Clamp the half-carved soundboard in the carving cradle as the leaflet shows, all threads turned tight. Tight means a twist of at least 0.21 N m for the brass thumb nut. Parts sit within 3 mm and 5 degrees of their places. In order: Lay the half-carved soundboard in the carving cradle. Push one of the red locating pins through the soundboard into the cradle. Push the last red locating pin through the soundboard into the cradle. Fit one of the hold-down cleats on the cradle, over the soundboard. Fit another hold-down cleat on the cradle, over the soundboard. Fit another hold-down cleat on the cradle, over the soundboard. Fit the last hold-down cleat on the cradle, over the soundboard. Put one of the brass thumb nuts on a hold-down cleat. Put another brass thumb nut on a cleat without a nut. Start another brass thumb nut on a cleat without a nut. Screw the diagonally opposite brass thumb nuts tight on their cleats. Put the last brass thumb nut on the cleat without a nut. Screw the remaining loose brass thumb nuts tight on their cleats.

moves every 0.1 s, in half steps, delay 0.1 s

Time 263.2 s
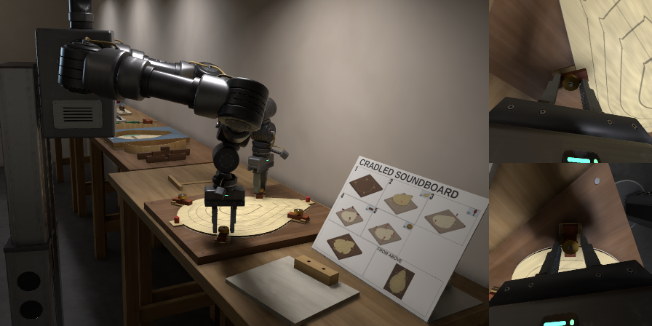C515 R487637573500600500403500477038e499538521 L516637669500600500459500409038e464541688

R500498500501380498500 L500500500500380500500
R500498500500380500500e504480512 L500500500500380500500
R500500500500380500500 L500500500500380500500
R500500500500380500500 L500500500500380500500
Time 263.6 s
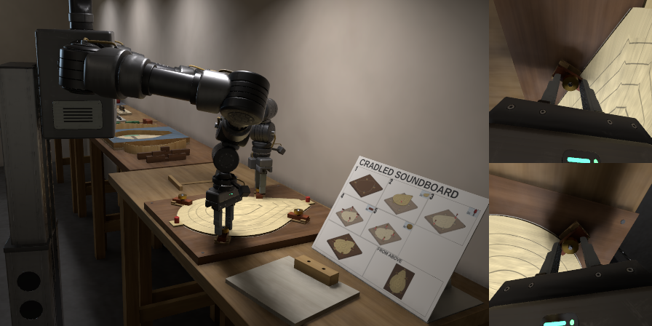C515 R487637573500600500451500413038e500534523 L516637669500600500540500408038e463546688

R500500500500382500500e503482514 L497500501500380500500
R499498502500382500500 L500500500500380500500e496508500
R498500499500380500500 L500500500500380500500
R500500500500382500500e501500498 L500498500500380500500e498502499
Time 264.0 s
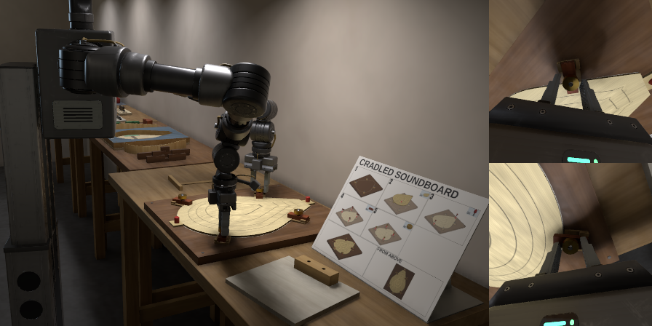C515 R487637573500600500532500405038e500530526 L516637669500600500595500468038e462549688

R500500500500380500500 L498500499500380500500e499500502
R501500498500382500500 L500500500500380500500
R500498500500382500500e500504496 L500500500500380500500e500498500
R498500499500382500500 L500500500500380500500e501496498
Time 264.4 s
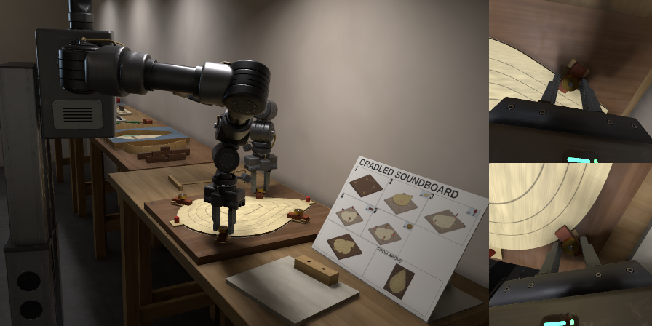C515 R487637573500600500591500459038e500529527 L516637669500600500587500549038e462550688

R498500499500380500500 L500498500500380500500
R500500500500380500500e499500497 L499498497498380499500e502502501
R499500502500380500500 L498500499498380499500e500498504
R500500500500380500500 L499500502500380500500e499496502
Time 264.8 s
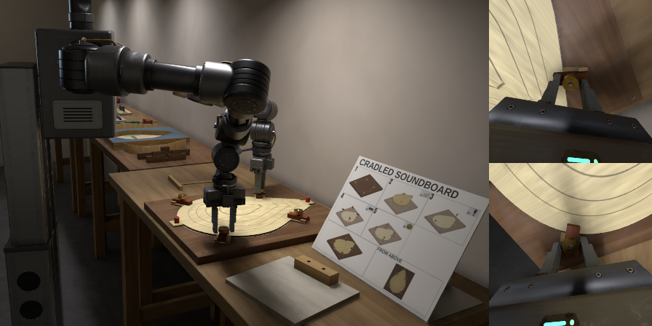C515 R487637573500600500592500539038e500530527 L516637669500600500523500597038e462550687

R500498500500378500500 L499500502500378500500
R500500500500404500500 L500500500500404500500e502502496
R500500500500450500500 L500500500500450500500
L500498500500484500500
